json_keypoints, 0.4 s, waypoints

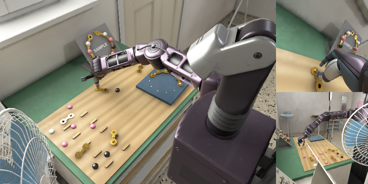R 680 -168 46, 0 0 -100, 90 -44 0, 9, tips 12 24 104, 13 55 105, 5 36 62, -9 34 56, -18 33 50. Base. Camera 11 304 793, 45 -53 -71, -77 -64 0
{"arm": {"points": [680.6, -167.7, 165.5, 667.6, -161.4, 45.6, 693.3, -174.0, 45.5], "thumb": [12.4, 24.3, 103.9], "index": [13.1, 54.6, 105.1], "middle": [5.2, 36.4, 62.4], "ring": [-8.5, 33.7, 55.5], "little": [-18.2, 32.8, 50.2]}, "base": [0.0, 0.0, 0.000]}

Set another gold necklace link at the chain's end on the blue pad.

{"arm": {"points": [681.7, -168.9, 145.6, 669.0, -162.8, 25.6, 694.7, -175.4, 25.6], "thumb": [12.5, 25.0, 104.0], "index": [13.0, 52.6, 105.0], "middle": [5.1, 36.5, 62.6], "little": [-18.0, 32.7, 50.3]}, "base": [0.1, -0.1, 0.000]}
